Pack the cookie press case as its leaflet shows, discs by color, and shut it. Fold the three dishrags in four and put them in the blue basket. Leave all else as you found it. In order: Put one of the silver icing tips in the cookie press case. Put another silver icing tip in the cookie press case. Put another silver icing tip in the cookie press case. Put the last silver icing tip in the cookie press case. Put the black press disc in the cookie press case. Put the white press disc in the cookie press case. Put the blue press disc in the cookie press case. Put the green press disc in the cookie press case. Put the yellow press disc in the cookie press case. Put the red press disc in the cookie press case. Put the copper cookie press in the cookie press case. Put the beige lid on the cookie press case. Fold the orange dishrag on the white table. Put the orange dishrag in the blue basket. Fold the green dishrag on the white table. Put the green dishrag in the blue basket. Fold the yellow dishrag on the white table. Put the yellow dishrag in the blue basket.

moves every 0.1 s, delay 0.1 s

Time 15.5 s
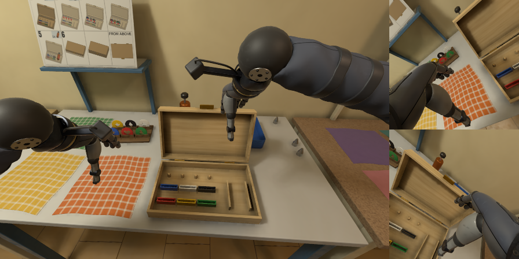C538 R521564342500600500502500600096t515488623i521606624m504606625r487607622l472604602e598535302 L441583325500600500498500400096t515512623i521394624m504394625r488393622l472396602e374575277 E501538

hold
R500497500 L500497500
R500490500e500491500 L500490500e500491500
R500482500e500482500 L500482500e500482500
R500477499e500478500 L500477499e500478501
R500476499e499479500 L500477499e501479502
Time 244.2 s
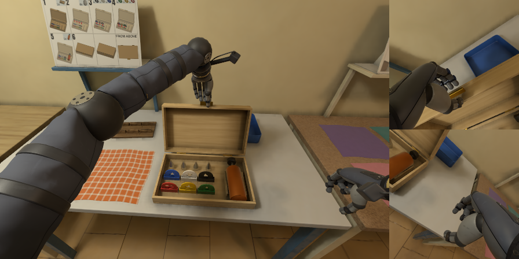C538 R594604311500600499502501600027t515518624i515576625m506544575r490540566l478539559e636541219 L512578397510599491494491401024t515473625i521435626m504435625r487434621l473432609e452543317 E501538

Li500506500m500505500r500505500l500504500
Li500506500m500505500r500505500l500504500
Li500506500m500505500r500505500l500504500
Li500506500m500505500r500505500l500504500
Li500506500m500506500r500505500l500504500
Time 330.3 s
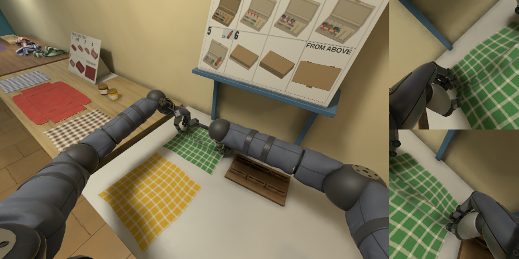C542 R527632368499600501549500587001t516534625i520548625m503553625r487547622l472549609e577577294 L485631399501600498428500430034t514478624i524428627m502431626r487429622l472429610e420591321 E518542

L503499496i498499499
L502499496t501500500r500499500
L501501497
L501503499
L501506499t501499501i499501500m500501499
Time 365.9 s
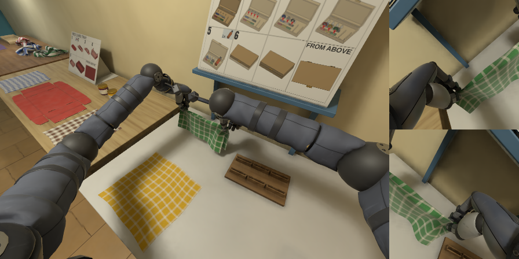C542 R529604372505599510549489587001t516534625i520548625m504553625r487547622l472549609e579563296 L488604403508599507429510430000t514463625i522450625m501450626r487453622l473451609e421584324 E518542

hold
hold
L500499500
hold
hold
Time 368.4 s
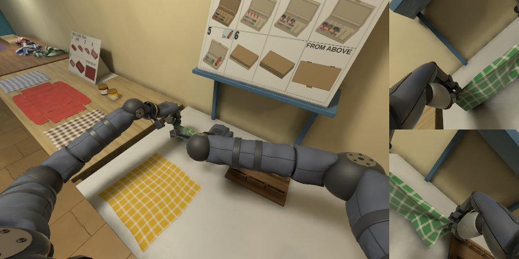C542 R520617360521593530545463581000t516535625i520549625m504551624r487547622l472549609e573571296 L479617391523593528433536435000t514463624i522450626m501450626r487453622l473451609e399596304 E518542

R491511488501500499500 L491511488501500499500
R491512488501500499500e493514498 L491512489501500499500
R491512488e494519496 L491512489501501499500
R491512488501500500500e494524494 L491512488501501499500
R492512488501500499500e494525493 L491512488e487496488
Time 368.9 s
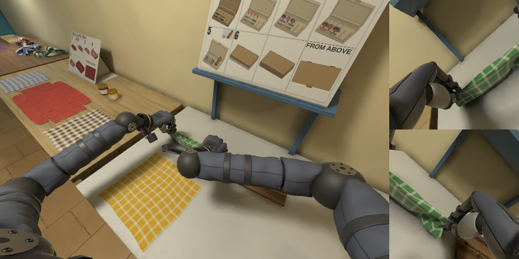C542 R514624354522592532544461581000t516535625i520549625m504551624r487547622l472549609e570580294 L474624385525592530434539436000t514463624i522450625m501450626r487453622l473451609e392596297 E518542

R492512488e493524492 L491512489e488495489
R492512489e493523491 L492512489501500499500
R492513489501500500500e493523490 L492513489
R492513489e493522490 L492513490
R493512491e493518492 L493511491
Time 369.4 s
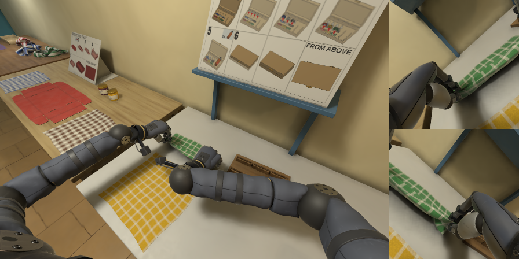C542 R510631347523592533544460580000t516535625i520549625m504551624r487547622l472549609e566593290 L469631379526591531434541437000t514463624i522450626m501450626r487453622l473451609e386595290 E518542

R495510492e495514493 L494510492
R496507494e496511494 L495507494
R497505496e497509494 L497505496
R499503498m501493497
hold
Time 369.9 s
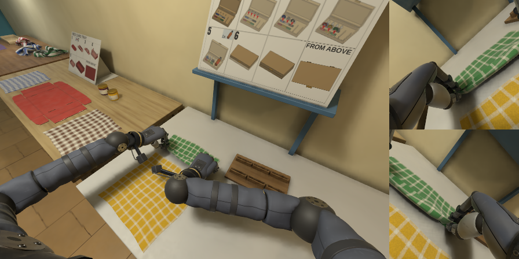C542 R508635345523591533544460580000t516535625i520549625m504551624r487547622l472549609e564599287 L467634376526591531434541437000t514463624i522450626m501450626r487453622l473451609e384594288 E518542

hold
hold
R502497502 L501498502
R504493504500499499500 L503494504
R506490506500498499500 L505491507
R507488508500498499500 L506488509
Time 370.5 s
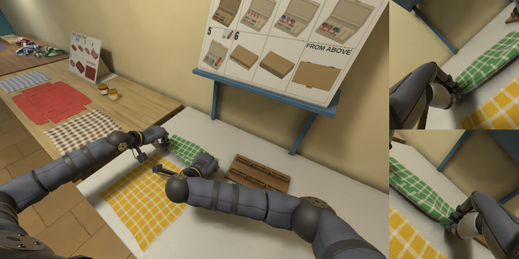C542 R509633346523591534543459581000t516535625i520549625m504551625r487547622l472549609e565597287 L468633377526591531434541437000t514463624i522450626m501450626r487453622l473451609e386595289 E518542

R509485510500497498500 L507484511501500499500
R510482511500497498500 L508482512
R510482512500497498500 L509482513501500500500
R511482512500497497500 L510482514501500500500
R511482512500496497500 L510482514502500499500
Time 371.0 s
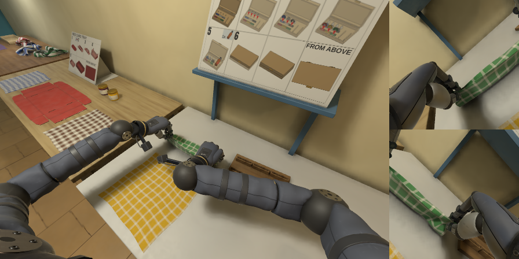C542 R514624352525590535537458583000t516535625i520549625m504551625r487547622l472549609e570591290 L472624384527591532434542437000t514463624i522450626m501450626r487453622l473451609e390595296 E518542

R511482513500496498500e512485505 L509482514
R512483513500497498500 L509482514502500499500
R512482513501497497500 L510482514502500498500
R512483513501497497500 L510483514502500498500
R512484514501497497500 L509483515502499499500
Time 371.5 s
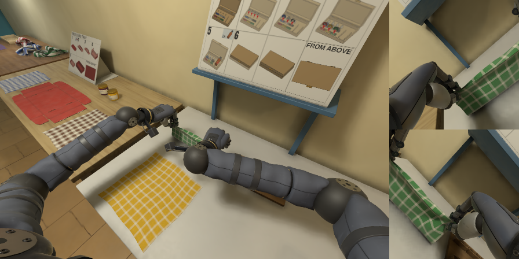C542 R519614359527589537530456585000t516535625i520549625m504551625r487547622l472549609e576584292 L478614391530589535435545439000t514463624i522450626m501450626r487453622l473451609e397596302 E518542

R513484514501496496500 L510484515503499499500
R513485514501496496500 L511485515503500498500
R514486515e508487502 L511486516503500498500
R514488516501499498500e508488501 L511487517
R513490515502499498500e507492500 L510490516502500499500
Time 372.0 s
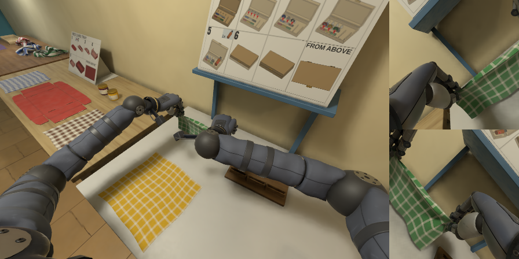C542 R526606368529587540523453585000t516535625i520549625m504551625r487547622l472549609e580578293 L485606400532587538437550440000t514463624i522450626m501450626r487453622l473451609e405596309 E518542

R511494513502500499500e505495500 L509493514502500499500
R510496510 L507496511502500499500
R507497506501500499500 L504497508
R504499503 L501498504
hold
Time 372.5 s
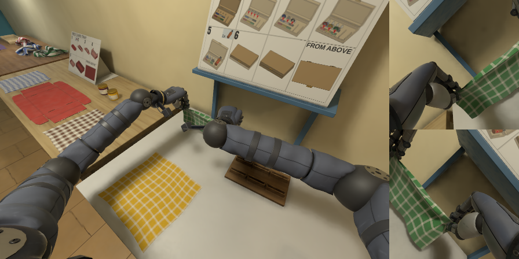C542 R530603374531585542521450584000t516535625i520549625m504551625r487547622l472549609e581576292 L489603405533585540437552442000t514463624i522450626m501450626r487453622l473451609e409595313 E518542

hold
R501500499 L499500501
hold
hold
hold
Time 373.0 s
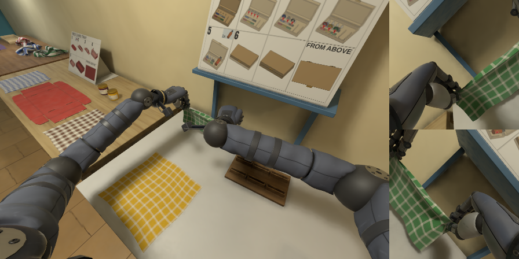C542 R530602374531585543521450584000t516535625i520549625m504551625r487547622l472549609e581576293 L489603406533585540438552442000t514463624i522450626m501450626r487453622l473451609e410595313 E518542

hold
hold
hold
hold
hold
R501504499 L498503500
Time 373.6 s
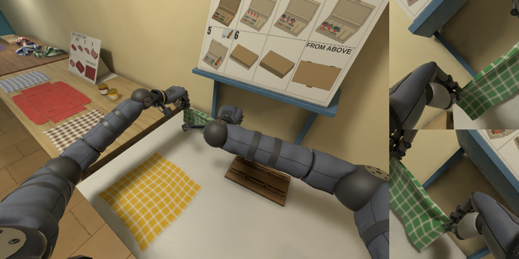C542 R530602374531585543521450584000t516535625i520549625m504551625r487547622l472549609e581576293 L489603406533585540438552442000t514463624i522450626m501450626r487453622l473451609e410595313 E518542

R500507499 L498506499501499500500
R499511498 L497510498
R498514497501500499500 L496513497502500499500
R496516494 L494514495
R494516491 L492515492
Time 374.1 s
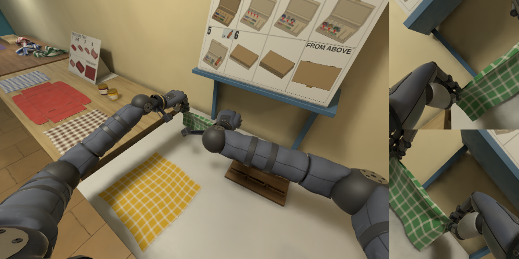C542 R529608373532584543521449584000t516535625i520549625m504551625r487547622l472549609e580579292 L488609404534584542438554442000t514463624i522450626m501450626r487453622l473451609e408598310 E518542

R491514488 L490513488501500500500
R490511486 L489511486
R489510484e495504500 L488509486
R489509484 L487508485
R489508486 L487509485
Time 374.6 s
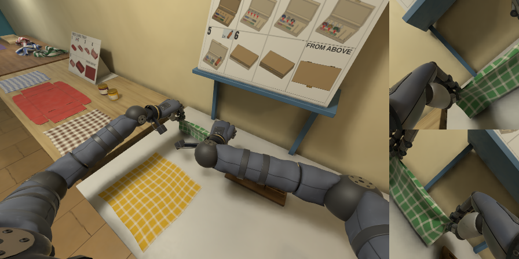C542 R524615365532584544521449583000t516535625i520549625m504551625r487547622l472549609e578583291 L483614397534584543438554443000t514463624i522450626m501450626r487453622l473451609e401600303 E518542

R489509485 L488510486
R490510485499500501500 L489510487499500501500
R490511486 L489511487498500501500
R491512487498500501500 L489511487498500501500
R490512487498500502500 L489511487498500502500
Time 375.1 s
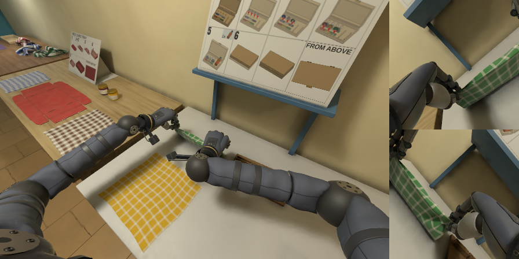C542 R518620358530585542521451584000t516535625i520549625m504551625r487547622l472549609e575588290 L477620389533585541438552442000t514463624i522450626m501450626r487453622l473451609e394599296 E518542

R490512487498500502500 L489512487498500502500
R491513487498500501500e494506499 L489513487498500502500
R491513487498501501500 L490513488498500502500
R491513488497501502500 L490513489498500502500
R492513488497501503500 L490513489498500502500
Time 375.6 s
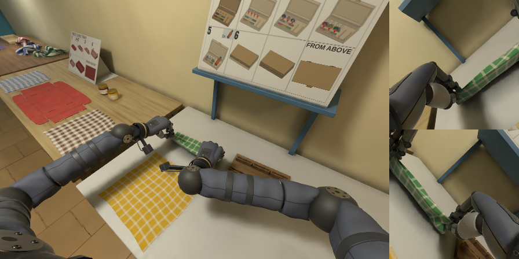C542 R512627351528588538524455586000t516535625i520549625m504551625r487547622l472549609e571592289 L472627382530588537436548440000t514463624i522450626m501450626r487453622l473451609e388597291 E518542

R492513489498502503500 L490513489497500502500
R493513490498502503500 L492512490497500502500
R495511492498502502500 L493511492498500502500
R496508494499502502500e495512493 L495509494499500502500
R497505496499501501500e496513492 L496506496499500501500
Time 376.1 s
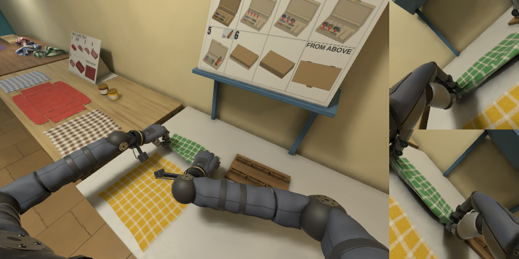C542 R509633346525590535529459586000t516535625i520549625m504551625r487547622l472549609e568596287 L468633378528590534435543438000t514463624i522450626m501450626r487453622l473451609e386596288 E518542

R499503497
L498501499
Ri498483492
hold
Ri498483492
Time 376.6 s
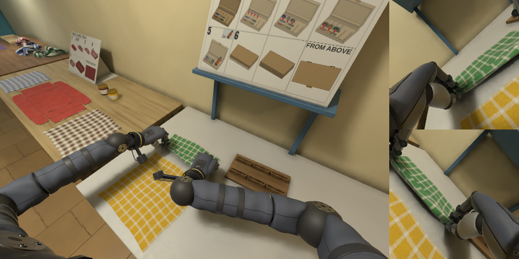C542 R508634345525591534530459587000t517535625i522549625m504551625r487547622l472549609e567600285 L467634377527590533435543437000t514463624i522450626m501450626r487453622l473451609e385595287 E518542

R501497501t502530487 L500498500
R502494502500500501500 L501494501
R502490503t502530487 L502490503500500501500
R502487504 L503488503
R503486504 L503486503
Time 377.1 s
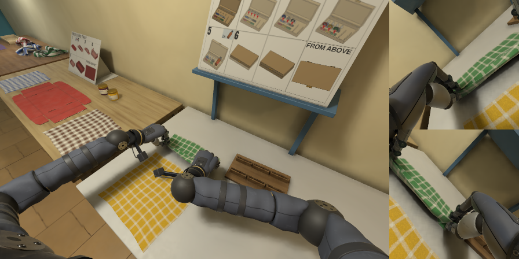C542 R509630346524591534530460587000t517535625i521550625m504551625r487547622l472549609e568599286 L468630378526591533434542437000t514463624i522450626m501450626r487453622l473451609e385595289 E518542

R503486504 L503487502499500500500
R502489503 L503489502
R501492502 L502492502
hold
hold
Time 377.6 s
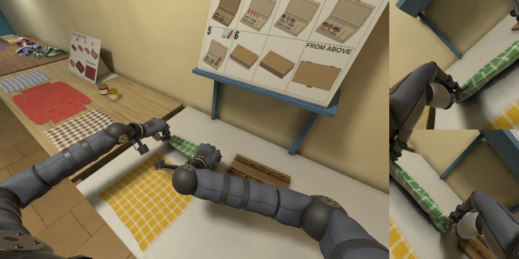C542 R510625348524591534530460587000t517535625i521550625m504551625r487547622l472549609e568596287 L469625379526591532434541437000t514463624i522450626m501450626r487453622l473451609e386594290 E518542

hold
R500502499 L500503499
R499506498 L499506498
R498510497501501501500 L499509497
R497512496 L498512497
R497513496500501500500 L498514496500501500500
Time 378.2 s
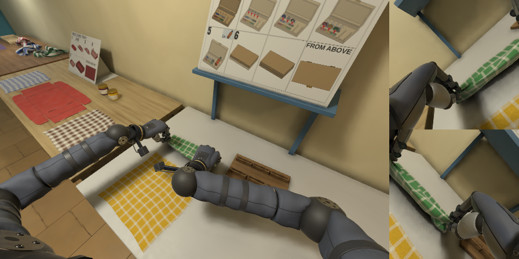C542 R509629347524591534531459586000t517535625i521549625m504551625r487547622l472549609e568599286 L469628378526591532434541437000t514463624i522450626m501450626r487453622l473451609e386595289 E518542

R498513496500502500500e496504498 L498513496
R498511497 L498510497
R498507498 L499507498
R499503498 L500503499
hold
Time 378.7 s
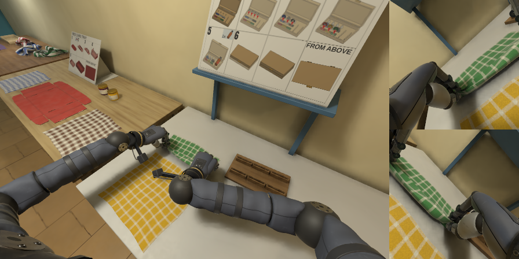C542 R508634346524591534532459585000t517535625i521549625m504551625r487547622l472549609e566601285 L468634376527591532434542438000t514463624i522450626m501450626r487453622l473451609e385595288 E518542

R501500500 L500501500
hold
hold
L499500499t504471487i498517492r500499500
R499499499t501518493i499494497m500502499r499509501l498507502 L498499499t503482493i499507497m502502498r499492501l498493502
R498499498t499494499i500516502m500518501r499521502l498523502 L498499498t502504499i500487501m502485500r499479502l497480502
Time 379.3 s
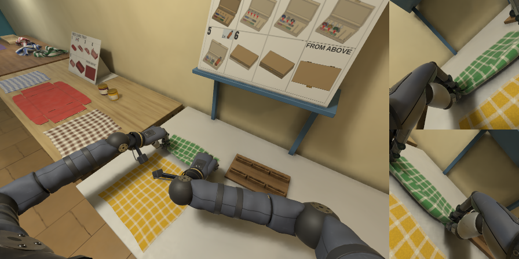C542 R508634345524591534532459585000t517535625i521550625m504551625r487547622l472550609e566601285 L468634376527591532434541438000t514463624i520450626m501449626r487453622l473451609e385595288 E518542

R498498497t498478500i500530500m500529501r499533501l500531500 L498498497t501520500i501474500m501478500r500473501l499474501
R498498496500500501500t498472501r501522499l502526498 L498497497t501525500i499474499m501477499r501481499l502478499
R497497496499500502500t499480500i500520498m500515499r502510498l503512498 L498497497499500501500i500482499m501484499r502491498
R497496496498500502500t500492500i500508499m500505499r501506498l502506499 L497496496497500502500t500508500m501493499r501493499l501494498
R496495495496500502500 L497494495496500503500t500501500i500499500m501498500l500497499
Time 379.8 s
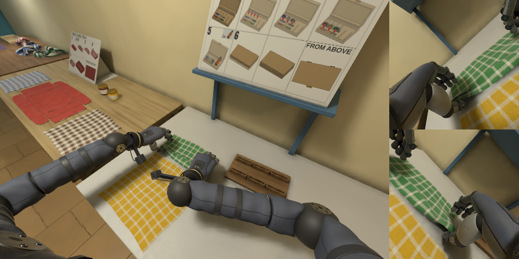C542 R507633344523592533533461586054t515512624i521581625m504581625r487578622l472582609e566601285 L466633375526592531433540437048t515485624i521422625m503422625r488426622l472421610e383593287 E518542

R496493495495500503500l500502500 L497492495496500503500
R497490496495500504500 L497491495495500504500
R498487497494500505500e503490506 L497487497494500505500
R499484498493500506500e505482511 L499484498493500505500
R500483500493500506500e506480511 L500483499492500505500
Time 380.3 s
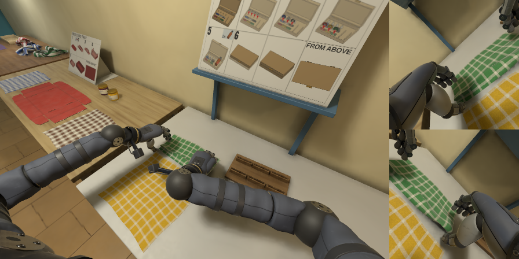C542 R505628341516596524536472589056t515511625i521582625m504582625r487583621l473585609e566597287 L464628372519596522431529434048t515485624i521422625m504422625r488421622l472419609e382589290 E518542

R501484500493500505500e505482510 L501484500493500505500
R501490500496500503500e503488506 L501490501496500504500
hold
hold
hold
